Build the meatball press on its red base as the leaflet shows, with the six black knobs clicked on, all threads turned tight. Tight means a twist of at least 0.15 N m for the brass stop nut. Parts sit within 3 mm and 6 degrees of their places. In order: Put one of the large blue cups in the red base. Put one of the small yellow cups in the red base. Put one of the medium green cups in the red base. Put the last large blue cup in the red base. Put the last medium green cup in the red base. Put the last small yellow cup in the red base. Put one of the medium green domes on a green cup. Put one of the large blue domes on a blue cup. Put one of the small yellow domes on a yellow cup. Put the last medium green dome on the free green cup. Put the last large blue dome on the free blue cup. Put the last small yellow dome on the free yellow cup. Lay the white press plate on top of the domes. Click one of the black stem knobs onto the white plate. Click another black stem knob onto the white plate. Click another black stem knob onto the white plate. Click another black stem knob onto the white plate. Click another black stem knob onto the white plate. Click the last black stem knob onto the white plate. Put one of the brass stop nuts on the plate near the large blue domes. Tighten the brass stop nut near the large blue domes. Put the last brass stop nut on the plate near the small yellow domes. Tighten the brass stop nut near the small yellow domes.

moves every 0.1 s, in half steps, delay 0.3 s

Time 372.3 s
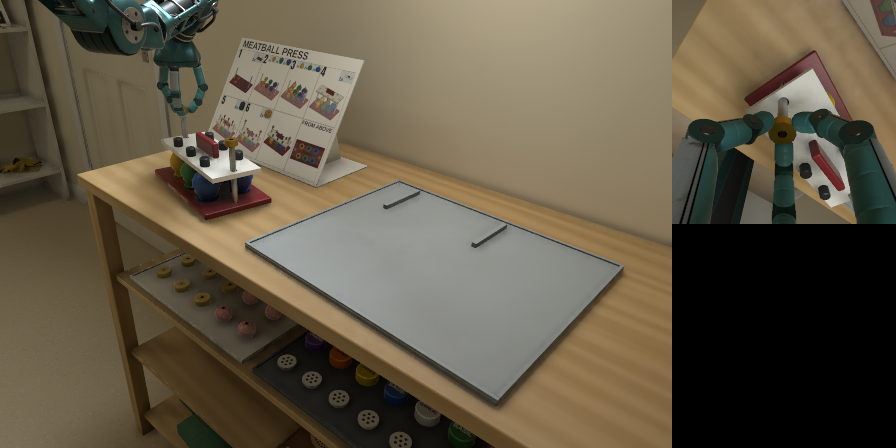C528 R420581533500600500578500437020t500481652i515509652m484509652e414532460

R498498499501590498500t500506497i492496496m509495496
R499498502501552498500t500499500i500500501m501500500
R499500502498496499500t500499500i501501500m499500500
R500500500498436499500t500498500i501501500m499501500
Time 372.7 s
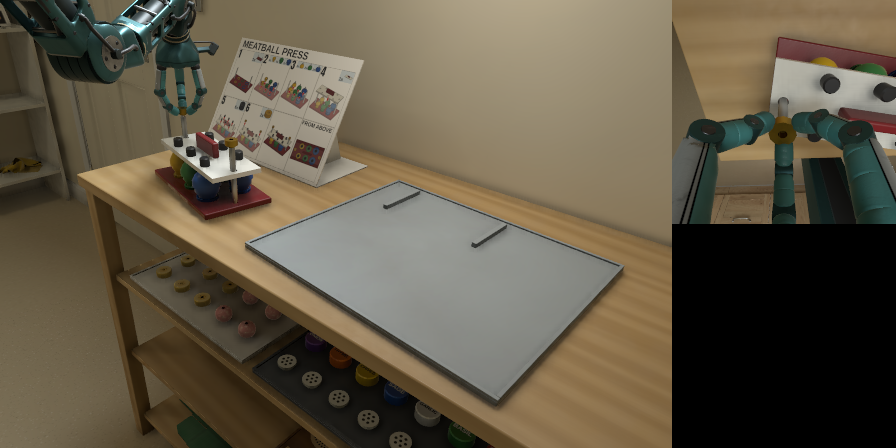C528 R420581533499600500513500401019t500481652i515509651m484509652e408539453

R500502500498398499500t500498500i501501499m498501499
R502500501500386500500
R502500501502384501500
R500498500500384503500
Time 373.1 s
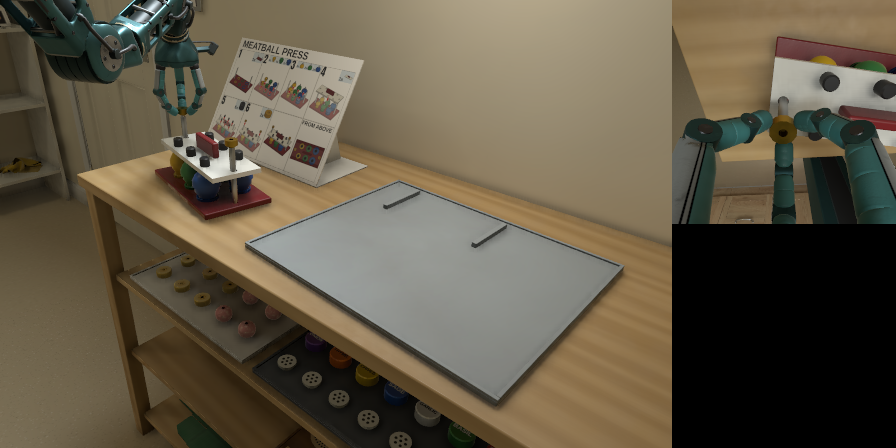C528 R420581533501600500544499410024t500479652i517510652m482510652e411537455

R500498500499388502500i502501500m499501501
R502498501500392500500t500499500
R500500500500408500500t500504501i497499501m502499501
R498498499499442502500i497498501m504498501
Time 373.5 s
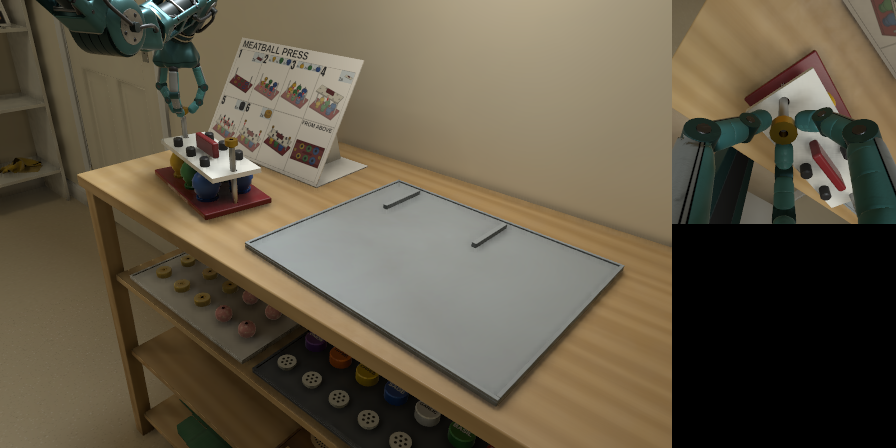C528 R420581533500600500596500473026t500478652i518510652m481511652e417526466

R498498499499476502500t500505500m504498500
R501498498500500500500t500502499
R501500498500524500500t500506497i493496497m506496497
R503500500500562500500t500510496i488493494m511494494
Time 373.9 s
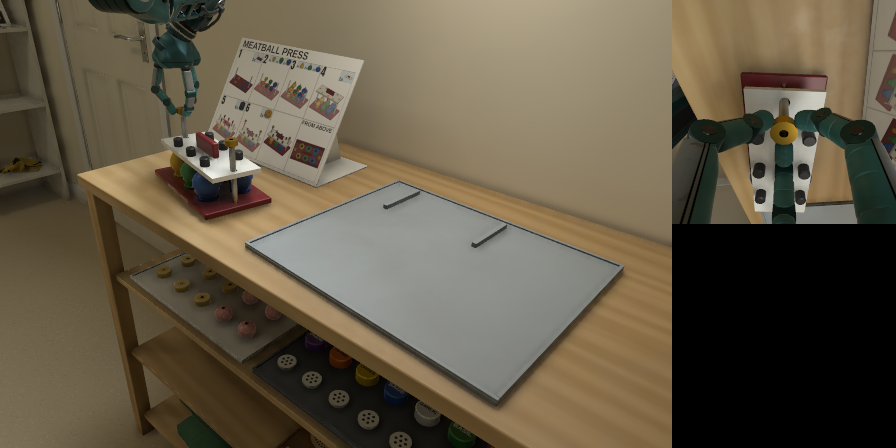C528 R420581533500600500598500518023t500480653i517510653m483510653e418514474

R503500500500594500500t500512495i486492492m513493493
R501500498500608500500t500512494i486492492m514492492
R501500498501612498500t500513494i485491491m516491491
R501500498501612498500t500514493i484491490m517490490
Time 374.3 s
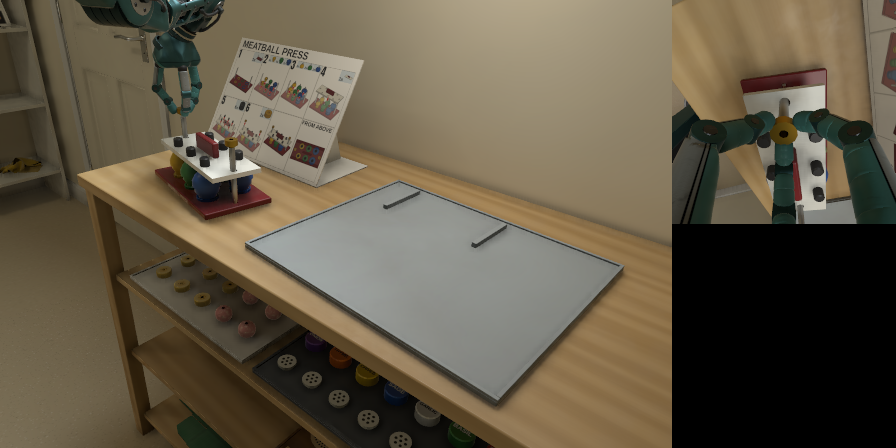C528 R420581533500600500598500479020t500482653i515509652m484509652e417524467

R501498498501614498500
R500498497500614500500
R500498497501600498500t500509496i489494494m511493494
R498498499501564498500t500502499i497498499m503498499
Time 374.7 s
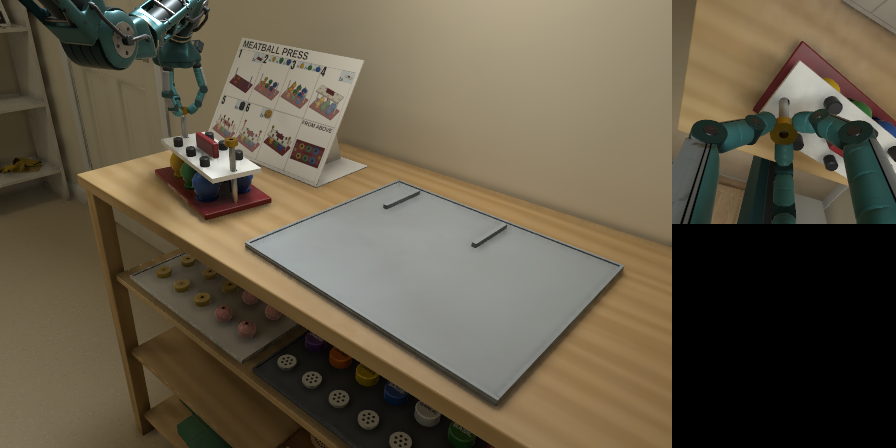C528 R420581533500600499552499415019t500482652i515509652m484509652e412536456

R498498499501516498500t500499500i501500500m499500500
R501500498501456498500t500499500i501500500m499501500
R501500498500408500500t500498500i501501500m498501500
R501500498500388500500i502501500m498501500
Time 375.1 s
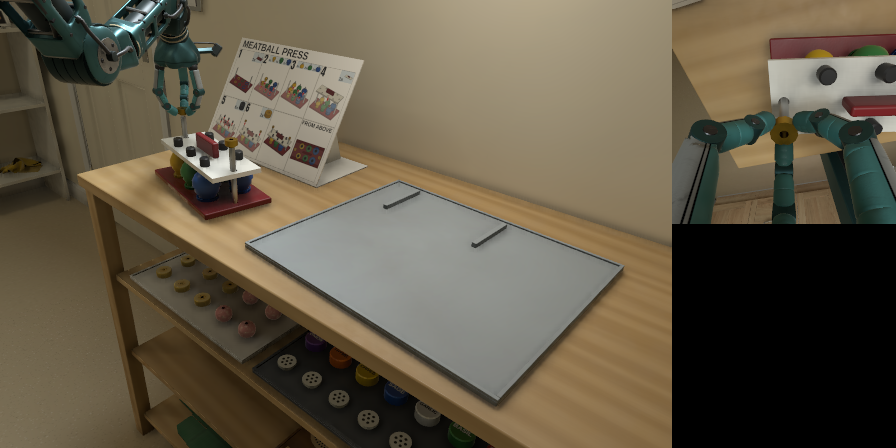C528 R420581533500600500509500400022t500481653i517510652m483510653e408539453

R502500501500384500500t500498499m498501499
R502500501502384501500m498501500
R502498501500386503500
R500498500499390502500
